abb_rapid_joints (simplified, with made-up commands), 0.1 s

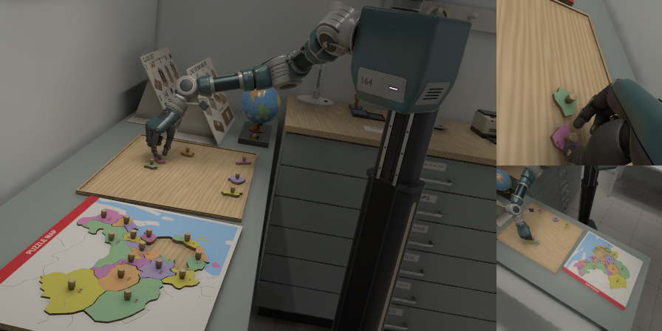R joints -37 53 34 75 97 -51 -59, 300 -598 42, 0 0 -100, 98 17 0, 10, tips 15 29 125, 15 65 125, 6 43 74, -10 40 66, -21 39 59. Torso joints 779. Base. Camera 1080 677 564, -63 -70 -33, -76 63 14
MoveAbsJ [-37.4,53.2,33.8,74.9,96.6,-50.5,-59.2], v10, fine, tool0;
g_MoveTo 9.7;
Set_thumb [15.2,29.3,124.7];
Set_index [15.4,64.6,125.4];
Set_middle [5.9,43.5,74.0];
Set_ring [-9.5,40.5,65.5];
Set_little [-21.5,39.0,59.3];
Set_torso [779.1];
Set_base [0.0,0.0,0.0];

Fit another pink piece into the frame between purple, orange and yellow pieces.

MoveAbsJ [-36.3,52.8,32.8,73.8,96.5,-50.2,-60.1], v60, fine, tool0;
g_MoveTo 1.7;
Set_thumb [15.1,34.6,124.7];
Set_index [15.4,59.8,125.3];
Set_middle [5.8,43.4,73.9];
Set_ring [-9.6,39.9,64.7];
Set_little [-21.3,39.0,59.3];
